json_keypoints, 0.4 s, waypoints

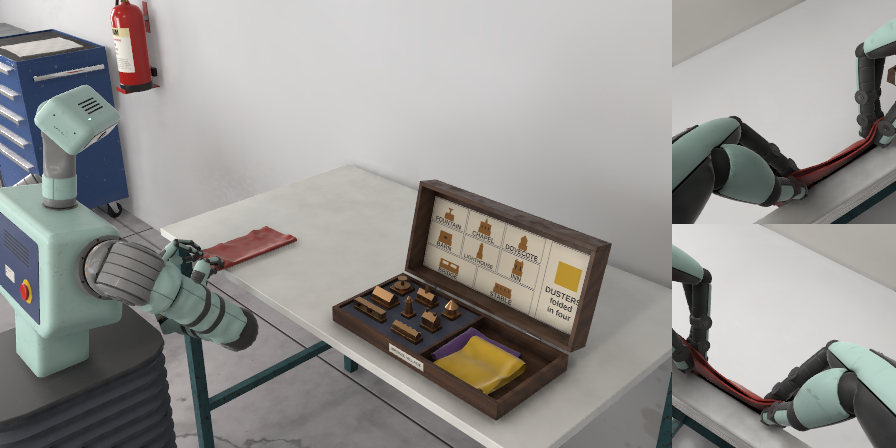R 463 111 11, 88 38 -28, 30 0 95, 0, tips 12 30 106, 18 42 105, 1 42 107. L 463 201 10, 88 -37 -28, -31 0 -95, 0, tips 13 -31 106, 19 -41 105, 4 -42 106. Base. Camera -414 -1411 953, 58 69 -43, 76 -66 -3
{"right": {"points": [357.2, 65.2, 45.0, 460.0, 110.6, 1.5, 466.1, 110.6, 20.6], "thumb": [12.2, 30.4, 106.0], "index": [18.2, 41.8, 105.4], "middle": [1.2, 41.7, 106.8]}, "left": {"points": [357.2, 245.9, 44.3, 460.1, 201.0, 0.6, 466.2, 201.0, 19.6], "thumb": [13.1, -31.3, 105.9], "index": [18.8, -41.3, 105.3], "middle": [3.7, -42.0, 106.2]}, "base": [0.0, 0.0, 0.000]}

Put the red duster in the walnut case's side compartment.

{"right": {"points": [369.0, 64.9, 76.7, 466.6, 110.3, 22.7, 474.6, 110.3, 41.0], "thumb": [15.5, 57.8, 94.9], "index": [16.1, 27.0, 98.9], "middle": [3.8, 32.8, 101.9]}, "left": {"points": [369.9, 245.7, 76.4, 467.7, 200.9, 22.3, 475.8, 200.9, 40.6], "thumb": [14.9, -58.0, 94.1], "index": [15.3, -25.5, 97.7], "middle": [4.2, -32.4, 100.8]}, "base": [-0.7, -0.6, 0.000]}
